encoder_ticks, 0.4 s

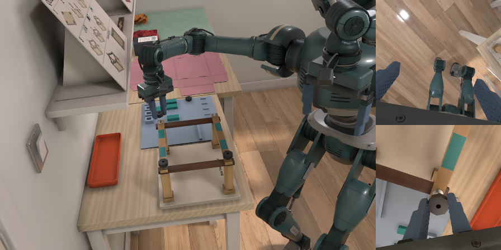R joints 96 61 -83 86 92 -102 -62, 490 -382 184, 0 0 -100, 100 -5 0, 27. L joints 144 33 -119 78 -48 104 -141, 450 214 398, 0 0 -100, 0 -100 0, 110. Torso joints 333. Base. Camera 1086 547 840, -51 -66 -55, -76 65 -8
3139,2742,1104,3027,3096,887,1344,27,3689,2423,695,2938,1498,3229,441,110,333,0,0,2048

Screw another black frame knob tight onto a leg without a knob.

3124,2746,1102,3035,3092,902,1347,0,3689,2423,695,2938,1498,3229,441,110,333,0,0,2048
